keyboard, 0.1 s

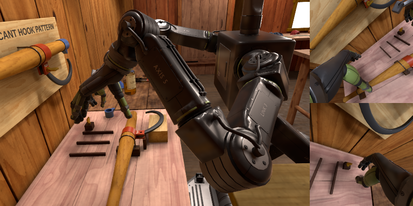R -260 363 770, -1 100 2, -91 -2 40, 27, tips 15 26 124, 23 68 125, 6 68 125, -10 40 66, -21 39 59. L -136 236 437, 0 100 0, 100 0 -7, 96, tips 15 12 123, 21 -106 124, 4 -106 125, -13 -107 122, -28 -104 102. Base. Camera 1232, -2 43 90, 100 5 0

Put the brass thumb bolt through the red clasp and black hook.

R> a12 f5 s3 q4 x11
